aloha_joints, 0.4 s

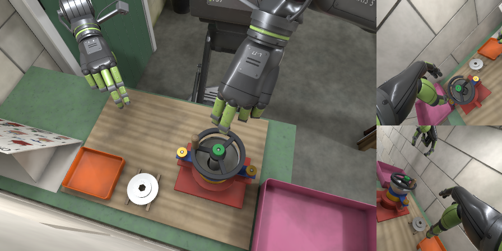R joints 51 71 -39 119 83 -40 3, 496 -207 304, 38 33 -86, 66 56 51, 96, tips 15 -12 123, 23 106 124, 6 106 125, -10 40 66, -21 39 60. L joints 106 27 -74 90 76 -89 49, 537 66 404, 0 0 -100, -97 23 0, 55, tips 15 -11 124, 24 -79 125, 6 -83 125, -10 -40 66, -21 -39 60. Torso joints 457. Base. Camera 778 65 787, -43 -15 -89, -27 96 -3
[1.856, 0.475, -1.294, 1.570, 1.332, -1.561, 0.850, 0.57, 0.015, -0.011, 0.124, 0.024, -0.079, 0.125, 0.006, -0.083, 0.125, -0.010, -0.040, 0.066, -0.021, -0.039, 0.060, 0.895, 1.237, -0.688, 2.085, 1.447, -0.699, 0.061, 1.00, 0.015, -0.012, 0.123, 0.023, 0.106, 0.124, 0.006, 0.106, 0.125, -0.010, 0.040, 0.066, -0.021, 0.039, 0.060, 0.457, 0.000, 0.000, 0.000]

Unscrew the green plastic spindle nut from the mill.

[1.742, 0.522, -1.256, 1.570, 1.390, -1.418, 0.532, 0.45, 0.015, -0.017, 0.124, 0.024, -0.074, 0.125, 0.006, -0.076, 0.125, -0.010, -0.040, 0.066, -0.021, -0.039, 0.060, 0.895, 1.238, -0.687, 2.085, 1.448, -0.698, 0.060, 1.00, 0.015, -0.012, 0.123, 0.023, 0.106, 0.124, 0.006, 0.106, 0.125, -0.010, 0.040, 0.066, -0.021, 0.039, 0.060, 0.457, 0.000, 0.000, 0.000]
